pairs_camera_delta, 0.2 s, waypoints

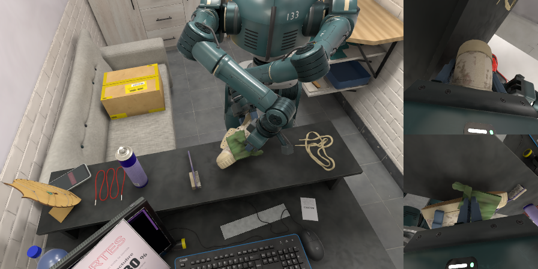R 160 40 828, -22 47 85, -63 60 -49, 4. L 184 -11 912, 29 95 -10, 34 -20 -92, 66. Base. Camera 785, -9 -61 -79

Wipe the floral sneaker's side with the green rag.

R: position x=-10 y=+4 z=-5 rotation rx=-0.2 ry=-0.3 rz=+0.2 grip=-4 | L: position x=+1 y=-1 z=+0 rotation rx=-0.6 ry=-0.6 rz=+0.0 grip=-10 | base forward=+0 left=+0 turn_left=+0.0
